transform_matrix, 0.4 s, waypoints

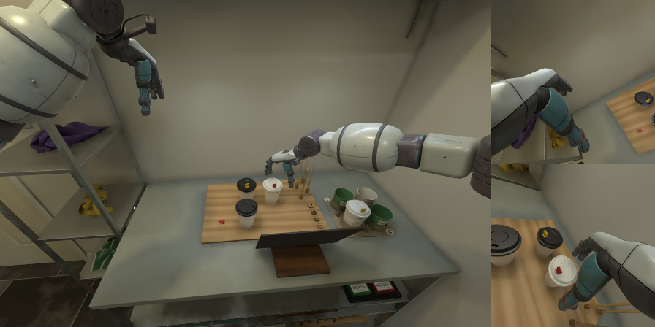R 802 -247 174, 0 -1 -100, 81 59 -1, 109, tips 22 -7 153, 34 123 154, 9 123 155. L 743 196 562, 0 0 -100, -100 0 0, 119, tips 22 14 152, 30 -130 154, 6 -130 154. Base. Camera 138 -10 748, 81 -10 -58, -12 -99 0
right matrix: -0.593 0.805 0.004 0.802 0.805 0.593 -0.015 -0.247 -0.014 -0.006 -1.000 0.174; gripper: 0.109; thumb: 0.022 -0.007 0.153; index: 0.034 0.123 0.154; middle: 0.009 0.123 0.155
left matrix: 0.000 -1.000 0.000 0.743 -1.000 0.000 0.004 0.196 -0.004 0.000 -1.000 0.562; gripper: 0.119; thumb: 0.022 0.014 0.152; index: 0.030 -0.130 0.154; middle: 0.006 -0.130 0.154
base: 0.000 0.000 0.000

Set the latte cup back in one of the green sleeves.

right matrix: -0.593 0.805 0.003 0.813 0.805 0.593 -0.006 -0.223 -0.006 -0.001 -1.000 0.154; gripper: 0.110; thumb: 0.022 -0.008 0.153
left matrix: 0.000 -1.000 -0.001 0.743 -1.000 0.000 0.004 0.196 -0.003 0.001 -1.000 0.561
